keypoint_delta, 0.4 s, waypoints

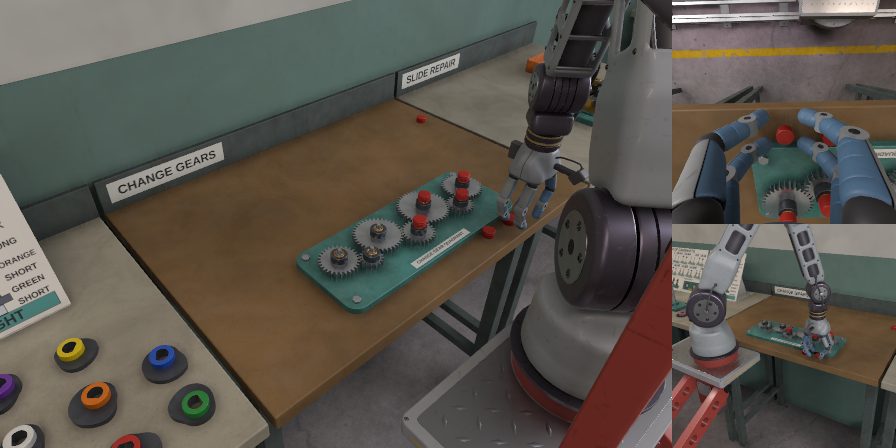R 354 574 756, 0 100 1, -75 0 -66, 31, tips 19 -24 146, 18 24 147, -18 23 146, -18 -23 147. Base. Camera 608, 0 62 78, 100 0 0

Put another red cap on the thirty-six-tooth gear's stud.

R499509499504500503497500497t500500500i500500500m500500500r500500500 B500500500
